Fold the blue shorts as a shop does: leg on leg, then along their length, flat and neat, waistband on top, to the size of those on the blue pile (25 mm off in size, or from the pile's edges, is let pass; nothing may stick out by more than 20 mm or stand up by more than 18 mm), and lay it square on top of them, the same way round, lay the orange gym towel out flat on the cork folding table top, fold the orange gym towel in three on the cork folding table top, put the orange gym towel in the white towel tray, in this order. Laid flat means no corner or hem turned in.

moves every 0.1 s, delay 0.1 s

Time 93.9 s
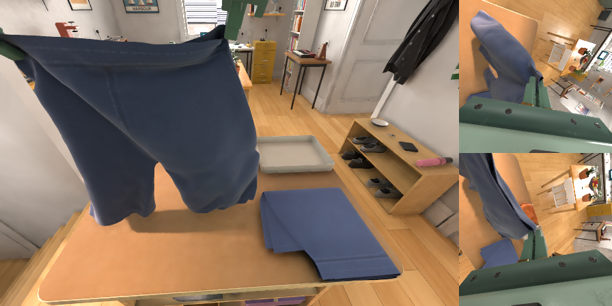C539 R501507335483574565503434575002e578487282 L414513329506575566493434575003e375524258 E497538

L498492499
hold
hold
hold
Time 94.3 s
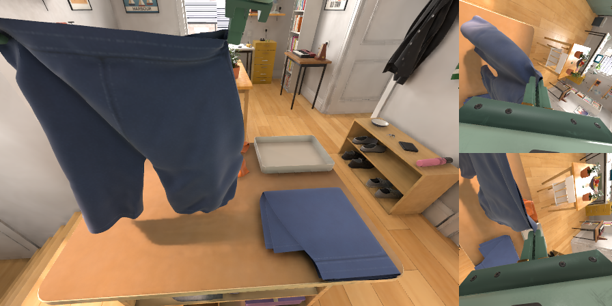C539 R501508334485575565500434575002e578487282 L413509329502575567493434574003e376520259 E497538

R501499499
hold
hold
hold
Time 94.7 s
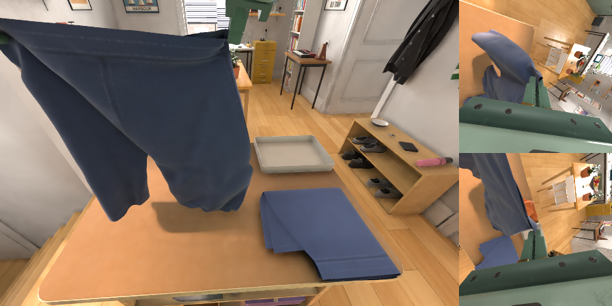C539 R501508334485575565500434575002e578487282 L413509329502574567493434574003e376520259 E497538

hold
hold
hold
hold
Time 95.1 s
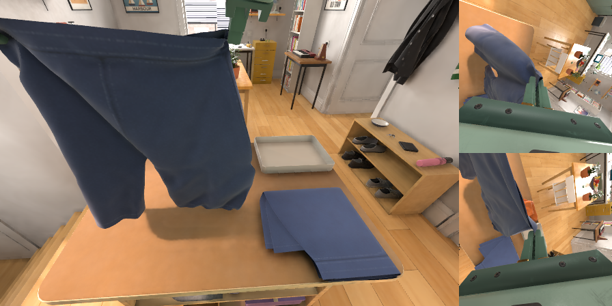C539 R501508334485575565500434575002e578487282 L413509329502574567493434574003e376520259 E497538

hold
hold
hold
hold
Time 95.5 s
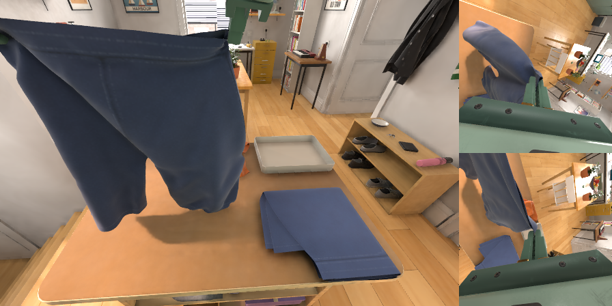C539 R501508334485575565500434575002e578487282 L413509329502574567493434574003e376520259 E497538

hold
hold
hold
hold
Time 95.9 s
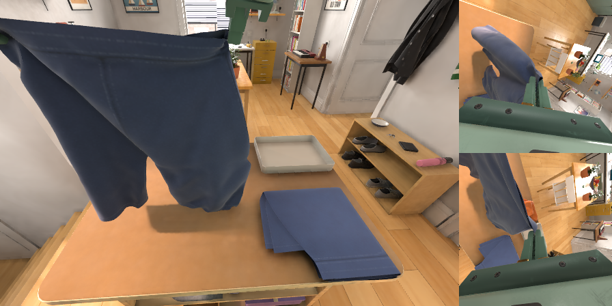C539 R501508334485575565500434575002e578487282 L413509329502574567493434574003e376520259 E497538

hold
hold
hold
hold
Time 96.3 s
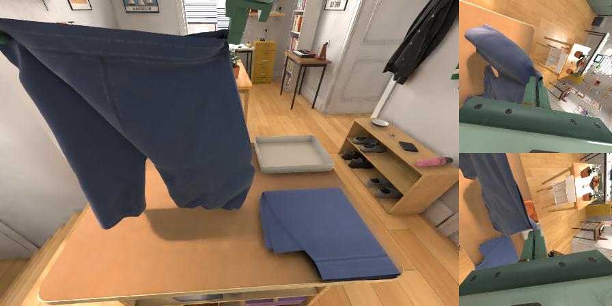C539 R501508334485575565500434575002e578487282 L413509329502574567493434574003e376520259 E497538

hold
hold
hold
hold
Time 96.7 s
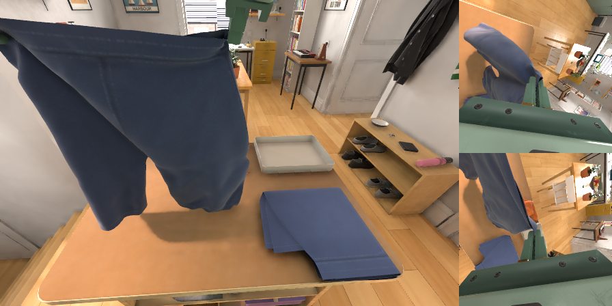C539 R501508334485575565500434575002e578487282 L413509329502574567493434574003e376520259 E497538

hold
hold
hold
hold
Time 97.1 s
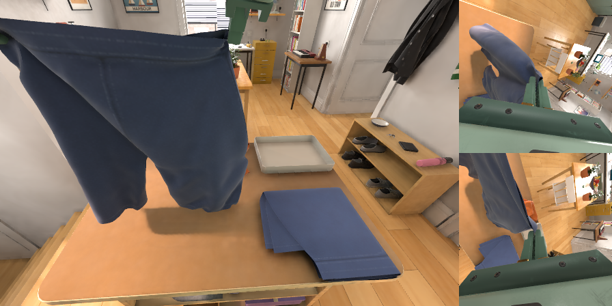C539 R501508334485575565500434575002e578487282 L413509329502574567493434574003e376520259 E497538

hold
hold
hold
hold
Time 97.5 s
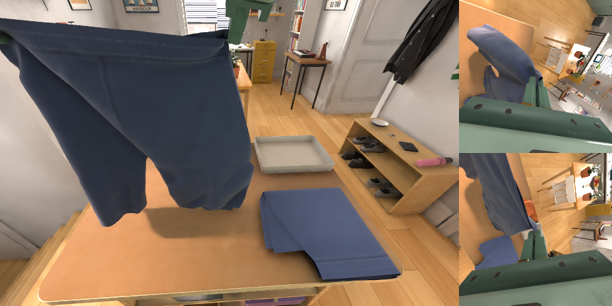C539 R501508334485575565500434575002e578487282 L413509329502574567493434574003e376520259 E497538

hold
hold
hold
hold
